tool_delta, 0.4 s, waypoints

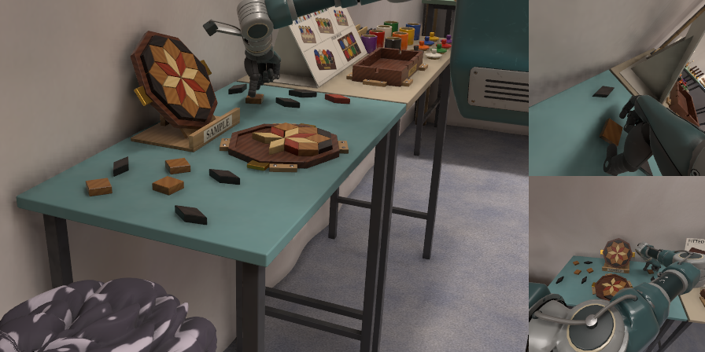R -17 461 1585, -1 100 0, 16 0 99, 32, tips 16 14 109, 16 79 109, 7 43 75, -10 40 66, -21 39 59. Base. Camera 479, 0 39 92, 100 -1 0

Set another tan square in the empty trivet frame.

R500500500500500500497t500503498i500497499m500500500r500500500l500500500 B500500500
